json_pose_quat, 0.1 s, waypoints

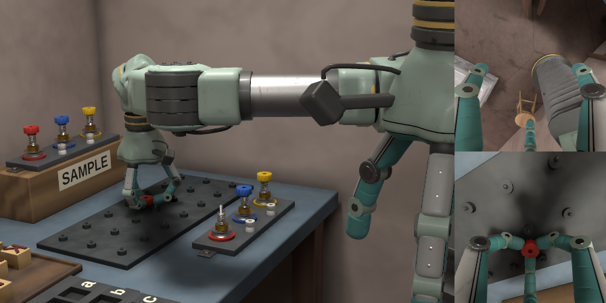R 241 -724 14, -1 0 -100, 87 -50 0, 21, tips 0 -18 131, 17 8 131, -16 9 131. L 444 86 258, 0 0 -100, 0 -100 0, 142, tips 0 82 147, 71 -41 147, -71 -41 147. Base. Camera 826 362 468, -56 -78 -28, -81 59 -2
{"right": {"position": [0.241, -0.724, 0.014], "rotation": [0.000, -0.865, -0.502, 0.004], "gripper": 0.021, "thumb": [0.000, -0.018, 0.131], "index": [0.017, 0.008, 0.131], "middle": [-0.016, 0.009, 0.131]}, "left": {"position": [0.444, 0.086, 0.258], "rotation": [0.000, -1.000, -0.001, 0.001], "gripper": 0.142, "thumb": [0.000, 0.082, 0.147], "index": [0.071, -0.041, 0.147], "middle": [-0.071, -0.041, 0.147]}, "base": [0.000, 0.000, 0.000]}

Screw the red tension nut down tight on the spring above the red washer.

{"right": {"position": [0.241, -0.724, 0.028], "rotation": [0.000, -0.868, -0.496, 0.004], "gripper": 0.007, "thumb": [0.000, -0.005, 0.122], "index": [-0.003, -0.002, 0.116], "middle": [0.003, -0.002, 0.116]}, "left": {"rotation": [-0.001, -1.000, -0.001, 0.001]}}
